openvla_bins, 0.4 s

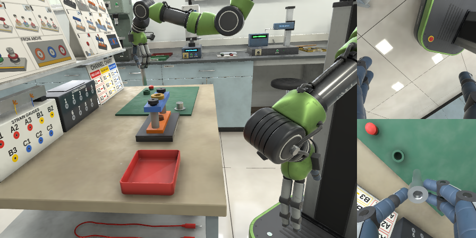R -167 -245 1094, 8 94 33, 70 18 -69, 20, tips 0 -19 144, 12 19 146, -12 19 146. L 283 176 544, 34 84 43, 66 -54 52, 126, tips 0 75 145, 12 -74 147, -12 -74 147. Base. Camera 1114, -5 -93 -36

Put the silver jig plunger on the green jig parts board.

122 132 159 128 128 128 11 128 128 128 128 128 128 128 128 128 128 128 128 128 128 128 255 128 128 128 128 128 128 128 128 128 128 128 128
